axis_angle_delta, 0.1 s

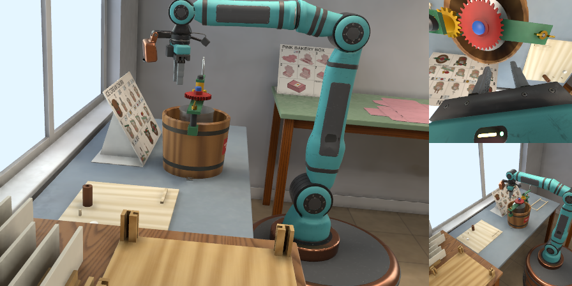R 561 97 331, 0 -1 -100, -45 89 -1, 43. Base. Camera 168 1664 645, 15 -94 -31, -98 -18 8

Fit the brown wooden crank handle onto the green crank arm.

position: 2.8 6.7 -2.7; rotation: 0.17 0.02 0.99 4.1
base: 0.0 0.0 0.0
